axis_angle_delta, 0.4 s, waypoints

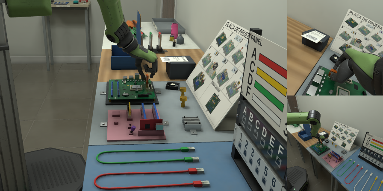R 420 -366 856, 12 14 -98, 91 -41 6, 8, tips 15 31 124, 15 63 126, 7 44 74, -10 40 66. Base. Camera -118 -1432 1273, 41 83 -39, 90 -43 2

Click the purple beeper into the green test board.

position: 0.0 0.0 4.4; rotation: -0.29 0.90 0.32 0.1; thumb: 0.0 0.0 0.0; index: 0.0 0.0 0.0; middle: 0.0 0.0 0.0; ring: 0.0 0.0 -0.1
base: 0.0 0.0 0.0
